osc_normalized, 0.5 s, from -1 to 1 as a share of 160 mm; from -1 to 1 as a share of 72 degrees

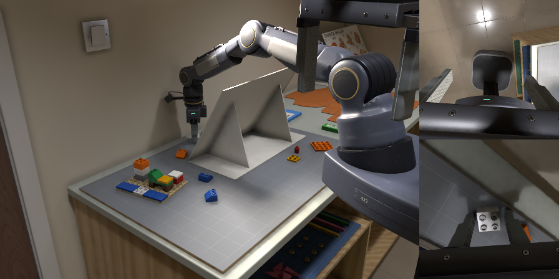R 137 -806 26, 0 0 -100, -56 -83 0, 45. L 468 72 454, 0 0 -100, 0 -100 0, 110. Base. Camera 812 327 577, -50 -77 -39, -83 56 -3

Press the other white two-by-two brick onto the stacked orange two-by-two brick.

[0.001, -0.003, -0.002, 0.001, 0.001, 0.000, 1.00, 0.000, 0.000, 0.000, 0.000, 0.000, 0.000, -1.00, 0.000, 0.000, 0.000]
